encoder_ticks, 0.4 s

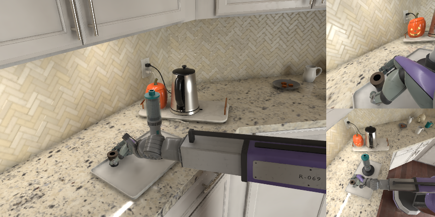R joints -32 85 155 -35 -29 106, 773 418 958, 44 67 -60, 84 -55 0, 60, tips 15 10 122, 21 86 123, 4 85 123, -12 86 119, -28 87 105. Torso joints 624. Camera 11 668 1535, 75 -49 -45, -57 -82 -6
1684,3013,155,1653,1716,3252,60,15,10,122,21,86,123,4,85,123,-12,86,119,-28,87,105,624

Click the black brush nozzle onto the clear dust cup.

1684,3013,155,1653,1716,3252,50,15,15,122,21,82,123,4,77,123,-12,77,119,-28,82,106,624
